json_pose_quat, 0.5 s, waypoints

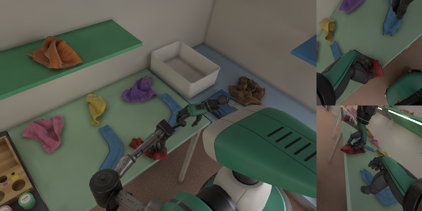R 450 -243 74, 16 27 -95, 50 80 32, 71, tips 15 4 124, 21 89 125, 4 89 125, -13 90 122, -27 91 108. L 430 -44 35, -33 5 -94, -93 14 33, 16, tips 15 -32 124, 21 -62 125, 4 -62 125, -13 -62 122, -28 -65 109. Base. Camera 12 437 1015, 48 -50 -72, -65 -76 9
{"right": {"position": [0.450, -0.243, 0.074], "rotation": [0.039, 0.272, 0.949, 0.156], "gripper": 0.071, "thumb": [0.015, 0.004, 0.124], "index": [0.021, 0.089, 0.125], "middle": [0.004, 0.089, 0.125], "ring": [-0.013, 0.090, 0.122], "little": [-0.027, 0.091, 0.108]}, "left": {"position": [0.430, -0.044, 0.035], "rotation": [0.108, 0.643, -0.747, -0.129], "gripper": 0.016, "thumb": [0.015, -0.032, 0.124], "index": [0.021, -0.062, 0.125], "middle": [0.004, -0.062, 0.125], "ring": [-0.013, -0.062, 0.122], "little": [-0.028, -0.065, 0.109]}, "base": [0.000, 0.000, 0.000]}

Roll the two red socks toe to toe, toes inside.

{"right": {"gripper": 0.070, "thumb": [0.015, 0.003, 0.124], "middle": [0.004, 0.090, 0.125], "little": [-0.027, 0.092, 0.109]}, "left": {"position": [0.418, -0.041, 0.035], "rotation": [0.108, 0.620, -0.766, -0.134], "gripper": 0.028, "thumb": [0.015, -0.026, 0.125], "index": [0.021, -0.071, 0.126], "middle": [0.004, -0.071, 0.126], "ring": [-0.013, -0.068, 0.122], "little": [-0.028, -0.070, 0.109]}}
